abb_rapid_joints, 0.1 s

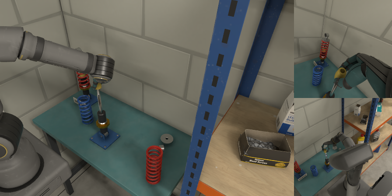R joints 42 -3 15 123 57 61 -69, 413 -8 302, -9 45 -89, 94 34 8, 23, tips 13 21 104, 18 56 105, 3 58 105. Torso joints 520. Base. Camera -43 -564 785, 64 46 -62, 59 -81 1
MoveAbsJ [41.6,-2.5,14.6,123.0,57.1,60.6,-69.4], vmax, fine, tool0;
g_MoveTo 23.4;
Set_thumb [12.9,20.9,104.1];
Set_index [17.7,56.2,105.3];
Set_middle [3.3,57.6,104.7];
Set_torso [519.9];
Set_base [0.0,0.0,0.0];

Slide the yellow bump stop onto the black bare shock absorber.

MoveAbsJ [41.5,0.0,14.5,124.8,58.9,58.3,-73.2], vmax, fine, tool0;
g_MoveTo 8.4;
Set_thumb [13.0,27.4,102.9];
Set_index [17.5,52.3,104.3];
Set_middle [3.4,55.6,104.0];
